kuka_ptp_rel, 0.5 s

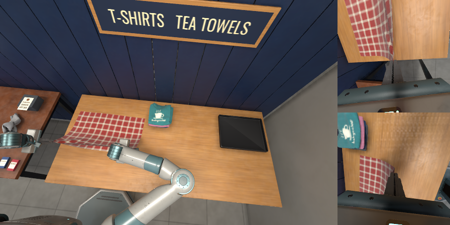R joints 94 56 -91 135 -103 87 -11, 508 -254 965, 27 0 -96, -96 0 -27, 2. L joints 95 58 -92 135 -103 86 -12, 507 262 966, 27 0 -96, -96 -1 -27, 2. Torso joints 682. Base. Camera 278 -496 1970, 47 2 -88, 10 -99 4

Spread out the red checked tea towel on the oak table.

R: PTP_REL {A1 -0.21, A2 0.38, A3 -2.23, A4 1.25, A5 3.98, A6 -0.55, A7 0.78}
R: GRIP(0.0)
L: PTP_REL {A1 0.20, A2 0.18, A3 -2.75, A4 1.27, A5 3.84, A6 -0.30, A7 0.96}
L: GRIP(0.0)
SET_torso({t1 -3.9})
